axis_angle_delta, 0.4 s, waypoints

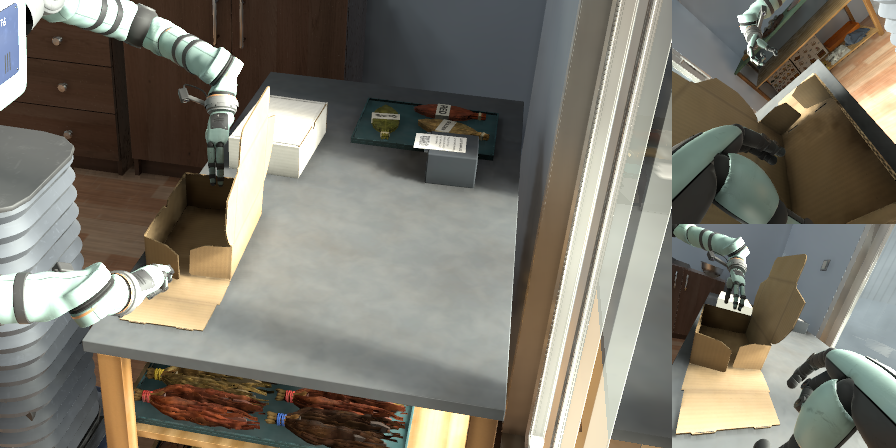R 443 -224 108, -23 48 -85, 58 76 28, 38, tips 13 5 95, 13 74 96, 5 37 62. L 419 212 110, 1 -8 -100, -30 95 -8, 80, tips 13 5 105, 18 -86 105, 3 -88 105. Base. Camera 942 -1353 982, -15 84 -51, 98 20 4

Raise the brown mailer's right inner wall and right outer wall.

right position: 0.0 0.0 0.0; gripper: 3.8; thumb: 0.0 0.0 0.0; index: 0.0 0.0 0.0; middle: 0.0 0.0 0.0
left position: 0.2 -5.5 -1.9; rotation: 0.32 0.10 0.94 13.4; gripper: 8.1; thumb: 0.0 0.5 -0.2; index: 0.0 -0.3 0.0; middle: 0.0 -0.3 0.0
base: 0.0 0.0 0.0
